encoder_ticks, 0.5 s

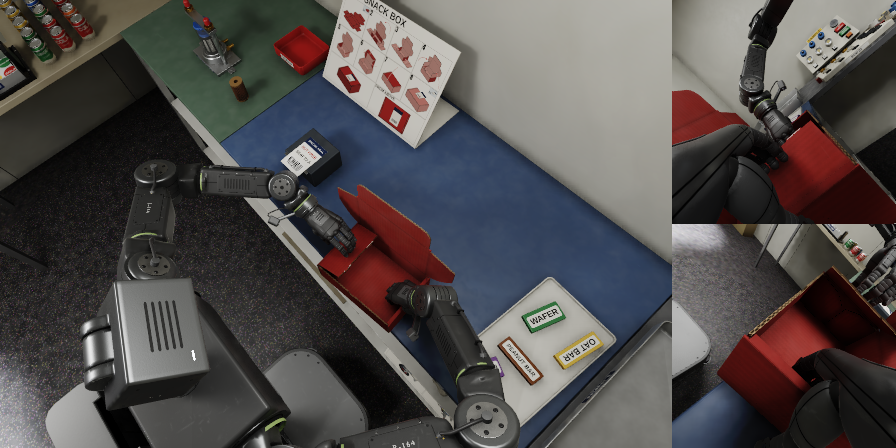R joints 89 34 -119 97 109 -39 -50, 453 -78 870, 2 -15 -99, -13 98 -15, 56, tips 12 5 104, 18 74 105, 3 72 105, -10 73 102, -23 74 92. L joints 45 63 -65 111 119 -41 -64, 426 132 947, 5 -39 -92, -13 91 -39, 60, tips 13 -3 104, 18 -75 105, 3 -76 105, -10 -77 102, -23 -77 91. Torso joints 765. Base. Camera 234 -277 1979, 20 40 -90, 75 -65 -12
3055,2439,694,3151,3290,1610,1484,56,12,5,104,18,74,105,3,72,105,-10,73,102,-23,74,92,2566,2770,1313,3316,3399,1580,1321,60,13,-3,104,18,-75,105,3,-76,105,-10,-77,102,-23,-77,91,765,0,0,2048

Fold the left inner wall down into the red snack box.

3055,2431,684,3145,3280,1608,1492,54,12,5,105,18,66,105,4,77,105,-10,73,102,-23,75,92,2565,2738,1276,3291,3384,1610,1306,61,13,-2,104,18,-77,105,3,-76,105,-10,-77,102,-23,-78,91,764,0,0,2048
